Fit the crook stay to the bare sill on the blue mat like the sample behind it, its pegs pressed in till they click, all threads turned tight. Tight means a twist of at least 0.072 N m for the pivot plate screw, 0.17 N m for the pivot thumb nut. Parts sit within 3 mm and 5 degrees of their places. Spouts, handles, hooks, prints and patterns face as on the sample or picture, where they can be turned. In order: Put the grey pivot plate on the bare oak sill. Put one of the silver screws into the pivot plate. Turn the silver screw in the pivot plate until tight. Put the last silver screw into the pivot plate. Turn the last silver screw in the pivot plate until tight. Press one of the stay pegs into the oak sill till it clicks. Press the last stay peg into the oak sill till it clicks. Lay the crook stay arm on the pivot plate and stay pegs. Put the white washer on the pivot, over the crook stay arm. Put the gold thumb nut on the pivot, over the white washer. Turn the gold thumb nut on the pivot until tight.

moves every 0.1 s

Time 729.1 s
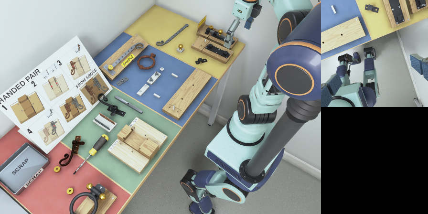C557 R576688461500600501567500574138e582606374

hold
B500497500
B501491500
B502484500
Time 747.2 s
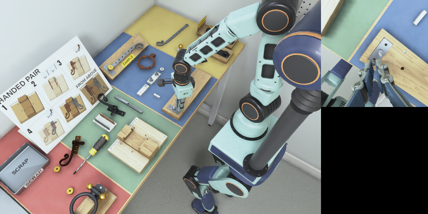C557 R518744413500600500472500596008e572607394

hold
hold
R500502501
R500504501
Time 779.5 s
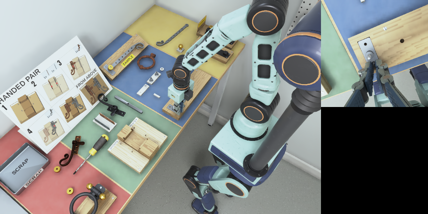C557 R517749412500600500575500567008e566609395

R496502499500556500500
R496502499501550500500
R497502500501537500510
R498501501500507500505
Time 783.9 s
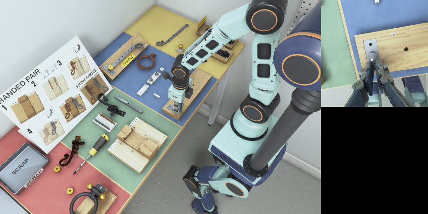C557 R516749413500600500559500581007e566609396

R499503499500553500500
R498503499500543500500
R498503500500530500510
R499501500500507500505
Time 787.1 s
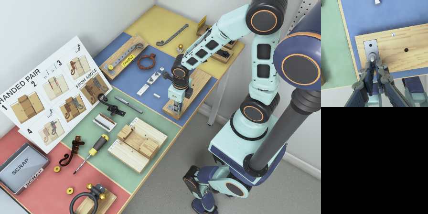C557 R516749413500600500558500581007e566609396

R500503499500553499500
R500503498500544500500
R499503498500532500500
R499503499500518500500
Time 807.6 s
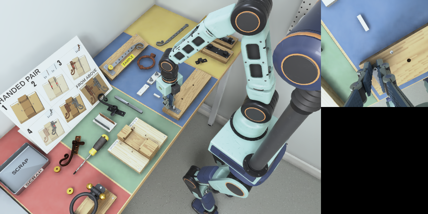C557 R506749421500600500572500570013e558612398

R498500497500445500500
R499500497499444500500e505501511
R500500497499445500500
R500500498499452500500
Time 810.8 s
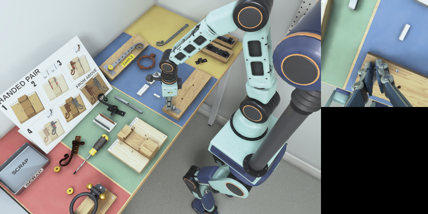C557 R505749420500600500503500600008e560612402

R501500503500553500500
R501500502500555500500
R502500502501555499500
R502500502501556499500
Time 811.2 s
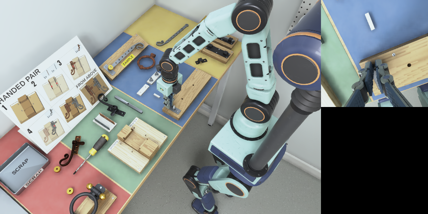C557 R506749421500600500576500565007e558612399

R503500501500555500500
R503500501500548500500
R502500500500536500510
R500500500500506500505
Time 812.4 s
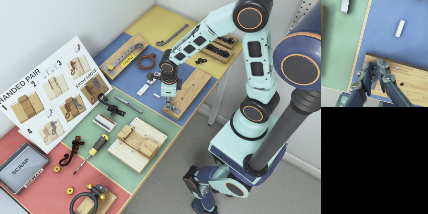C557 R506749419500600500499500600013e559612401

R500500498499465500487
R500500500500494500500
R500500501500524500500
R500500502500544500500
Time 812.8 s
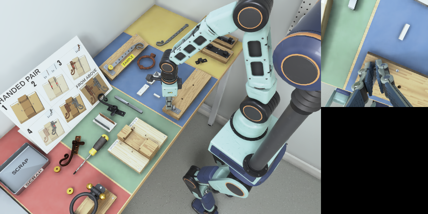C557 R506749420500600500503500600008e559612402

R500500502500552500500
R501500502501556500500
R502500502501556500500
R502500502500557500500
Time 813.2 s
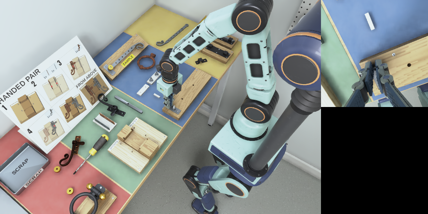C557 R506749421500600500576500565007e558612399

R503500501500555500500
R502500501500548500500
R502500500500535500510
R500500500500506500505
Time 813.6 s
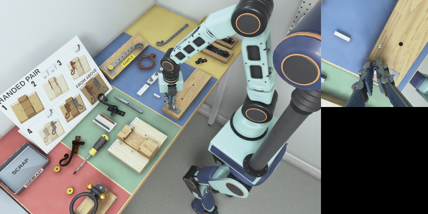C557 R507749421499600500599501511011e558611397

R499500499500476499500
R498501499500456499500
R497500499500447500500
R498500498499445500500
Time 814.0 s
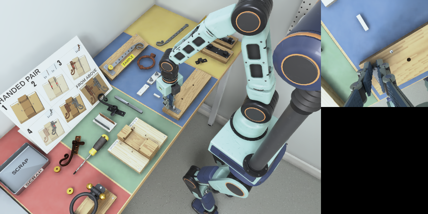C557 R506749420500600500572500570012e558612398

R498500498499444500500
R498500498500445500500
R499500497500445501500
R500500497499451500500
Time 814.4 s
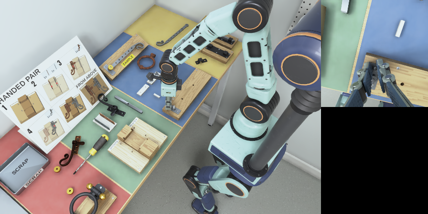C557 R506749419500600500499500600012e559612401

R501500498500464500487
R500501500500494500500
R500500501500525500500
R500500502500544500500
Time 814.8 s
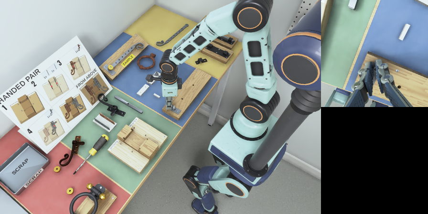C557 R506749419500600500503500600008e559612402

R500500502500553500500
R501500502500556500500
R502500502500556500500
R502500502501556500500
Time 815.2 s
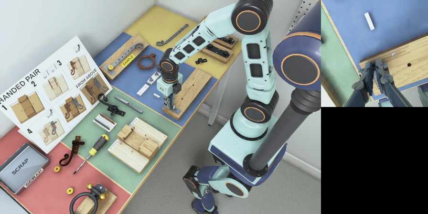C557 R506749421499600500576501565007e558612399

R502500501501554499500
R502500501500548500500
R502500500500539500500
R501500500500523500500
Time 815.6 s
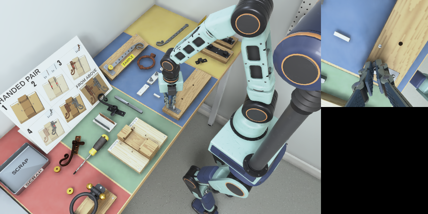C557 R507749421500600500600500507007e557612396

hold
hold
R499500500500484500510
R498500499500466500505
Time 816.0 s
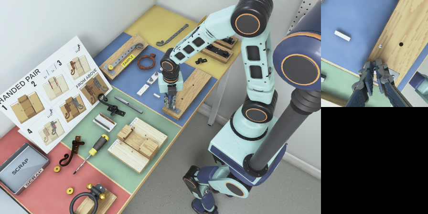C557 R507749421500600500598500520009e557612396

R498500499500455500500
R498501499500448500500
R498500498499444500500
R498500497499444500500
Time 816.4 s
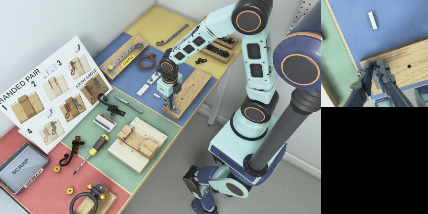C557 R506749420500600500556500583012e558612399

R499500498500444500500
R499500498500445500500e504501510
R500501497500453500500
R500500498500465500487
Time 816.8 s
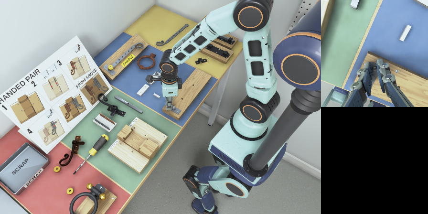C557 R506749419500600500485500599012e560612402

R500500499500494500500
R500500502500524500500
R500501502500544500500
R501500502500553500500
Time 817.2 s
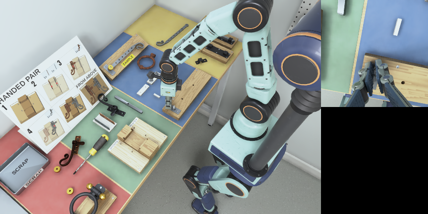C557 R506749420500600500523500597007e559612402

R501500502500555500500
R502500502500556500500
R502500502500556500500
R503500501501555500500
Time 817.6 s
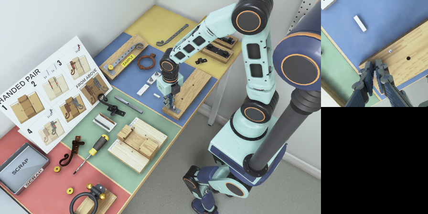C557 R506749421500600500587500549007e558612399

R502500501501548499500
R502500500500536499510
R500500500500506500505
R499500499500475500500
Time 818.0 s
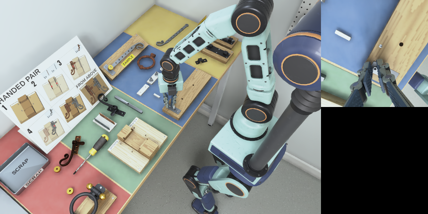C557 R507749421500600500598500520012e558612397

R498501499500456500500
R498500499500448500500
R498500498499445500500
R498501498499445500500
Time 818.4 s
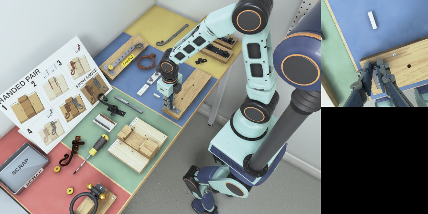C557 R506749420500600500556500583012e559612399

R498501498500444500500
R499500497500445500500
R500500497500452500500
R500500499499465500487
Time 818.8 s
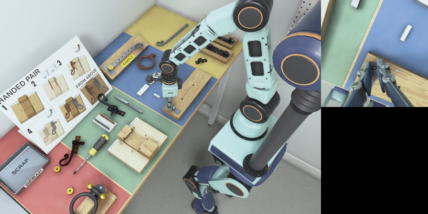C557 R506749419500600500485500599012e560612402

R500500500500494500500
R499501501500524500500
R500500502500544500500
R500500502500553500500
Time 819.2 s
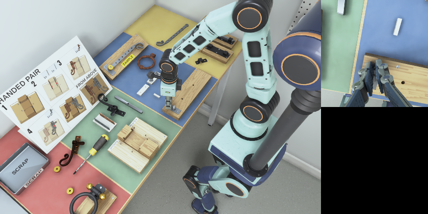C557 R506749420500600500523500597007e559612401

R501500502501555500500
R502500502501557500500
R502500502501556500500
R502500501500554500500
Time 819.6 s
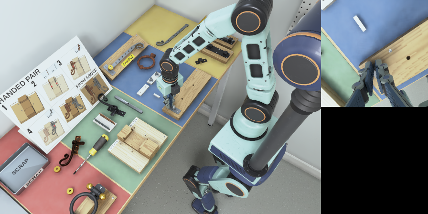C557 R506749421500600500587500549007e558612398

R502500501500547500500
R502500500500536500510
R501500500500507500505
R499501500500476500500
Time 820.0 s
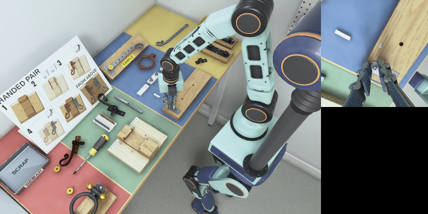C557 R507749421500600500598500520013e558612397

R498501499500456500500
R498501498500448500500
R498501498500444500500
R498501498500443500500
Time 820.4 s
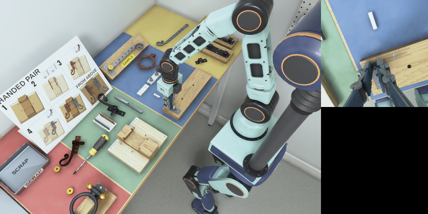C557 R506749420500600500556500583012e558612399

R499501498500444500500
R499501497500445500500
R500501497500453500500
R501501498500465500487
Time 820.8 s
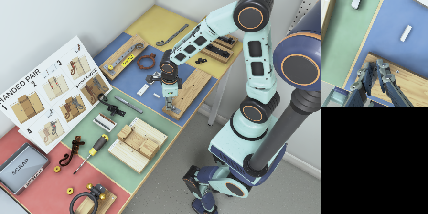C557 R505749419499600500485500599012e560612402

R501501500500494499500
R500501501500524499500
R500501502500544500500
R501501502500553501500
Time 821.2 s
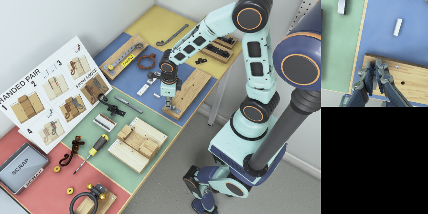C557 R506749420500600500523500597007e559612401

R501501502500556500500
R502501502500556500500
R502501502500557500500
R503501501500555500500
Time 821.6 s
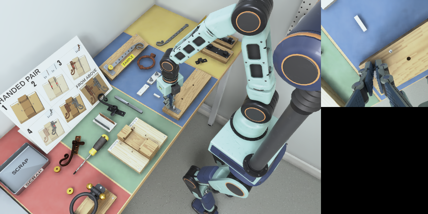C557 R506749421499600500587500549007e558612398

R503501501500549499500
R502501500500538499500
R502501500500523500500
R501501500500509500500
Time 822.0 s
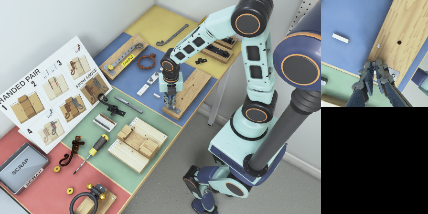C557 R507749421499600500600501505007e558612396

hold
hold
R499500499500484500510
R499500499500467500505
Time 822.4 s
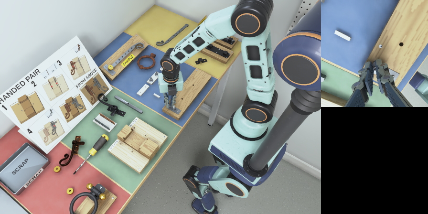C557 R507749421500600500598500520011e558612397

R498500499500455500500
R497501499500448500500
R497501498500445500500
R498501497500444500500
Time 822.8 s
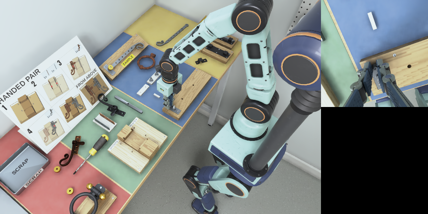C557 R506749420500600500556500583012e558612399

R499501497500443500500
R499501498500446500500
R500501498499453500500
R501501498499464500487
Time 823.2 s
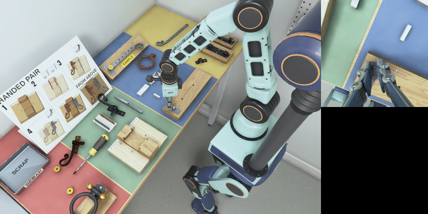C557 R506749419500600500485500599012e559612402

R500501499500494500500
R499502501500524500500
R500501502500543500500
R500501502500553500500
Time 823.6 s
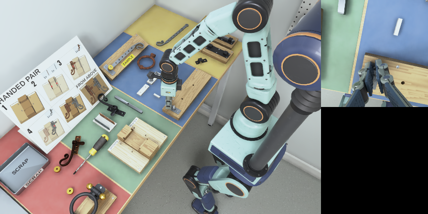C557 R506749420500600500523500597007e559612401

R501501502501556500500
R501501502501557500500
R502501502500558500500
R502501502500556500500
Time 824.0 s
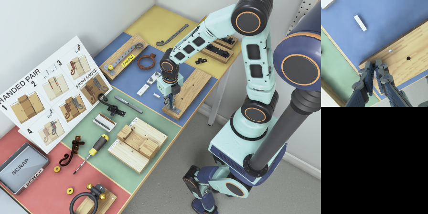C557 R506749421500600500587500549007e558612398

R502501501500549500500
R502501501500536500510
R501501500500507500505
R499500500500477500500
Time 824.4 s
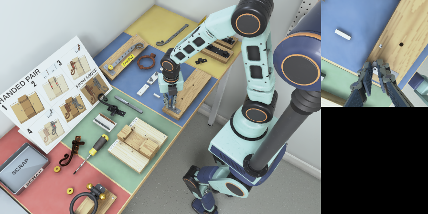C557 R507749421500600500598500521012e558612396

R498501499500457500500
R497501499500449500500
R498501498500445500500
R498501497500444500500
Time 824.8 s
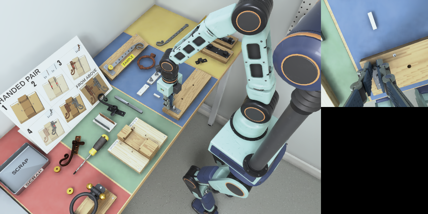C557 R506749420500600500556500583012e558612399

R499501497500444500500
R499501497500446500500
R500501498500452500500
R501501498500464500487e503500509
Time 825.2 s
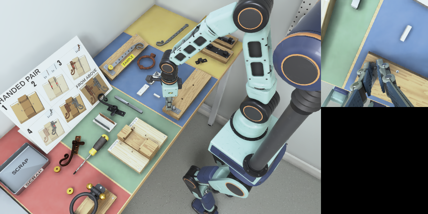C557 R506749419500600500485500599012e559612401

R501501500499494500500
R500502502500524500500
R500502502500543500500
R501502502500553500500
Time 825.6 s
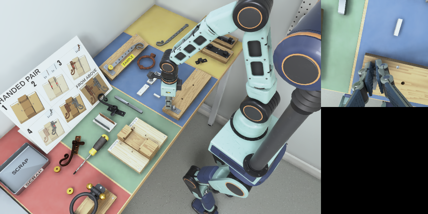C557 R506749420499600500522500598007e559612402

R501502502500557500500
R502502502500557499500
R502502502500558499500
R503502501500555500500
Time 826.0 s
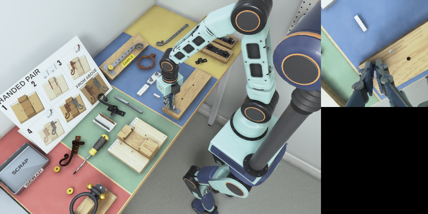C557 R506749421500600500587500550007e558612399

R503502501501549500500
R502502500501537499510
R501501500500508499505
R499500499500478500500
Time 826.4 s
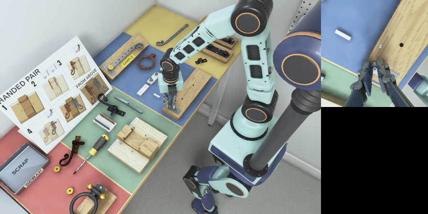C557 R507749421500600500598500521012e557611397

R498501499500458500500
R498501498500448500500
R498501498499445500500
R498501498499444500500
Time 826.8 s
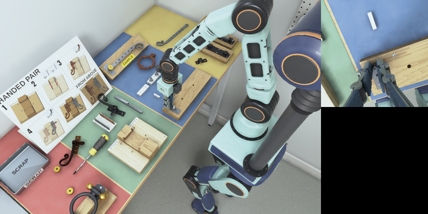C557 R506749420500600500556500583012e558612399

R499501497500443500500
R499501497500445500500
R499501497500452500500
R500501498500465500487
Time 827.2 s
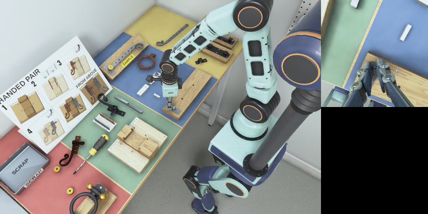C557 R506749419500600500485500599012e559612402

R500501500500494500500
R500502501500524500500
R501502502500543500500
R501502502500553500500
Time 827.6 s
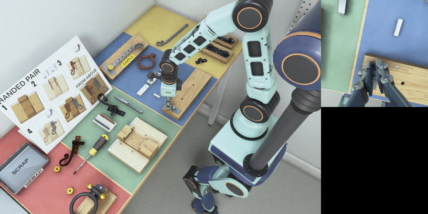C557 R506749420500600500522500598007e559612401

R502502502500557500500
R502502502500557500500
R503502501500557500500
R503502501500556499500
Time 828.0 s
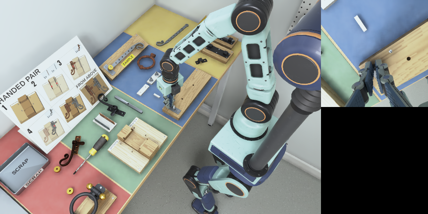C557 R506749421499600500587500549007e558611398

R503502500500549499500
R503502500500539500500
R502502500500523500500
hold
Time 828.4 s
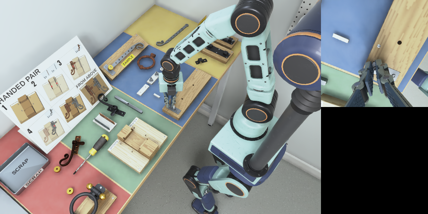C557 R507749421499600500600501505007e557611396

hold
R500501499500485499510
R499500499500468499505
R498500498500456500500
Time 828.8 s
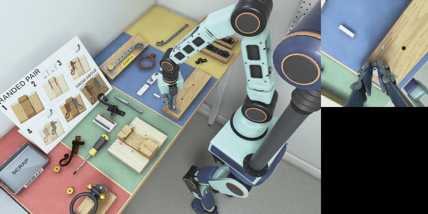C557 R507749421500600500593500536012e557611397

R497501498500448500500
R498501498499445500500
R499501498499444500500
R499501497500444500500
